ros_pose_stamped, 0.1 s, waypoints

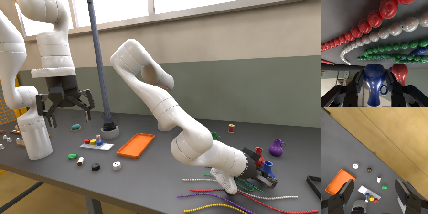R 370 -110 240, 0 0 -100, 0 -100 0, 85. L 618 434 38, 6 84 -55, -100 6 -1, 48. Camera 883 -5 397, -90 34 -28, 36 93 -5
right_pose: {position: {x: 0.3701, y: -0.1101, z: 0.2398}, orientation: {x: -1.000, y: 0.000, z: 0.000, w: 0.000}}
right_gripper: {position: 0.0853}
left_pose: {position: {x: 0.6182, y: 0.4336, z: 0.0383}, orientation: {x: -0.604, y: 0.639, z: 0.322, w: 0.351}}
left_gripper: {position: 0.0479}

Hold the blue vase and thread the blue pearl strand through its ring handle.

right_pose: {position: {x: 0.3701, y: -0.1096, z: 0.2397}, orientation: {x: -1.000, y: 0.000, z: 0.000, w: 0.000}}
left_pose: {position: {x: 0.6184, y: 0.4343, z: 0.0400}, orientation: {x: -0.606, y: 0.640, z: 0.318, w: 0.349}}
left_gripper: {position: 0.0381}
